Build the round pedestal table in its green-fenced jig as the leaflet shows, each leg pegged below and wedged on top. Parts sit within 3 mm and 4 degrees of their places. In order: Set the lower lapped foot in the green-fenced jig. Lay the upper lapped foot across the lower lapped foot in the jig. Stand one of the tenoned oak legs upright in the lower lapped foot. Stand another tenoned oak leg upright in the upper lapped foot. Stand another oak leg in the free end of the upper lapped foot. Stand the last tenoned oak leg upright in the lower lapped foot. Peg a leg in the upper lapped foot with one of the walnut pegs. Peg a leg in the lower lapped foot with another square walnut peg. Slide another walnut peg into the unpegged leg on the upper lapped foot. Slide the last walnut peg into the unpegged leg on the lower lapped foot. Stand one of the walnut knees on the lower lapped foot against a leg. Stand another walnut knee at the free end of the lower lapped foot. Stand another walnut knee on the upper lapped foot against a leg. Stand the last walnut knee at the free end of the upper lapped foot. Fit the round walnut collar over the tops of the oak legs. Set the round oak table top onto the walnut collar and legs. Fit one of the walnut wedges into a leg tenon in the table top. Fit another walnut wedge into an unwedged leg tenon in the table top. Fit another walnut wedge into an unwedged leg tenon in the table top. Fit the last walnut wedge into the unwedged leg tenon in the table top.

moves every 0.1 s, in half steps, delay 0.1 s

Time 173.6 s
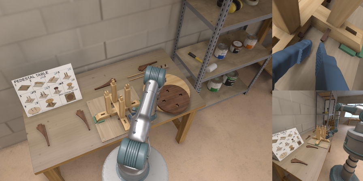C552 R504873478455576547573501568015e533729447

R486496523
R486496523
R489496520
R492496514
R494496506
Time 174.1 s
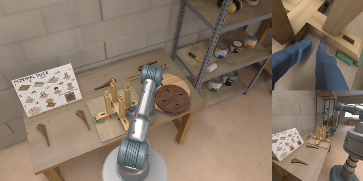C552 R501873484455576546573501569015e529728448

hold
hold
hold
R511480480
R519460460
R516440435497502500500
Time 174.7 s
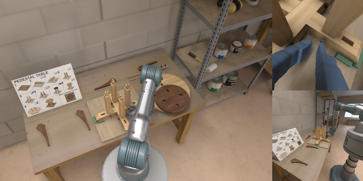C552 R502872483455577546573501569015e529727448

R496434418492504500500
R462448407484508502500
R428470405480510503540
R400490414477510503540
R387498427477510503540
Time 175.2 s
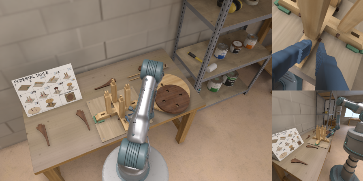C552 R497859463457580542576508564015e526712443

R380502439480510503540
R379502446482510502520
R376504452482508502500
R375504459483508500500
R372508471484506499500
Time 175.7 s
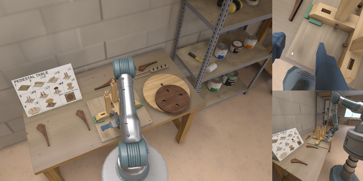C552 R467860448459586531582520554069e490710443

R370508482486504497500
R371508495487500496500
R373506504489498494500
R374506512491498492500
R374508514494498489500
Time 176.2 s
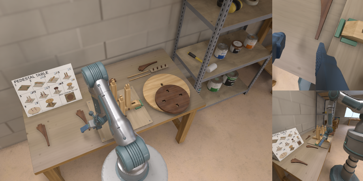C552 R433862445464591521585523548069e458709429

R374508517497500489500
R376510519498500487500
R377510520501500487500
R376508519503502489500
R377508517506502489500
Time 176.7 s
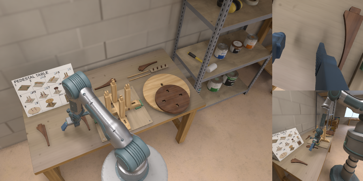C552 R400866450475595519587514548069e439714417

R377510517507502487500
R379510519511504486500
R379510519513506487500
R379510519515504487500
R383510517517504488500
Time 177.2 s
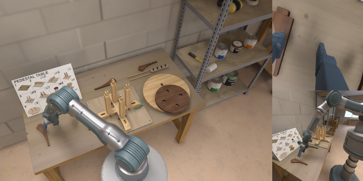C552 R368869456488596526589499545069e424731406

R403506514514504491500
R429504509511504494500
R463500506507502498500
hold
hold
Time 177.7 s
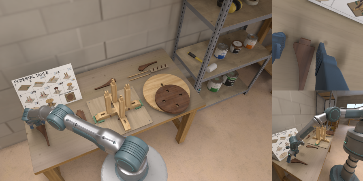C552 R346871459498593535590486541069e416756399

R506498500501498501500
hold
R501496499
hold
hold
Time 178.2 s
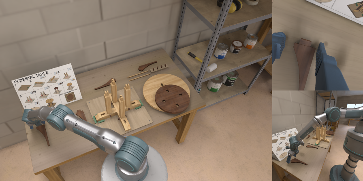C552 R345871459497593536590487542069e416755399

R506496500
hold
R506494500
hold
hold
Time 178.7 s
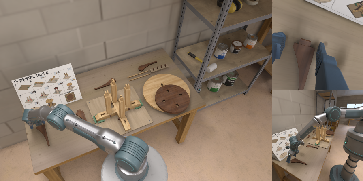C552 R346871459497593536590487542069e416755399

hold
R507514498
R507530498499502501500
R507536498
R501524499
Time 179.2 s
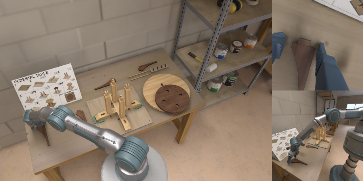C552 R346875459497593536590487541069e416757399

R501510499
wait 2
R504496499500500500489
hold
R503498497
hold
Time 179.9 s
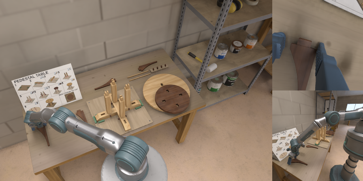C552 R346878459497593536590487541069e417762399

hold
R503496500
hold
hold
hold
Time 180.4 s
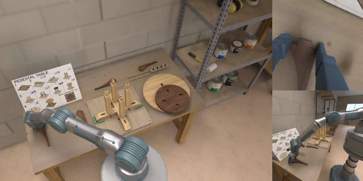C552 R346878459497593536590487541059e417762399

hold
R504498499
hold
R504498499500500500493
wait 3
R504498499501500499500
R504498499501500499492
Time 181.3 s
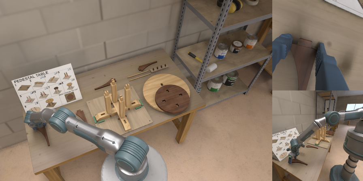C552 R346878459496593535590488541057e417762399

hold
hold
R507476498
R514454494
R541452473500510500500
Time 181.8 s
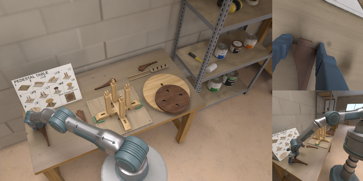C552 R346878459497593536590487541057e417760399

R576470445499518501500
R601486428497524500500
R608492424497524500500
R609500425497526497500
R608504424497526497500
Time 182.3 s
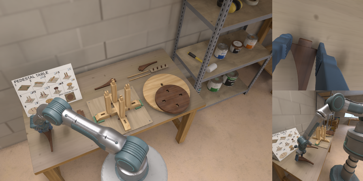C552 R364871446500593536595489528057e417735396

R607508425499526499500
R604514428500524497500
R585518441500522497500
R562520457501516499500
R535512475501510499500
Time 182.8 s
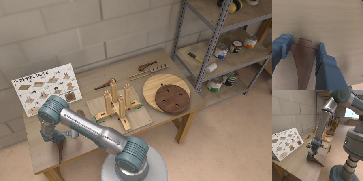C552 R389874428509593535599488507057e417725390

R515504490
hold
hold
hold
hold
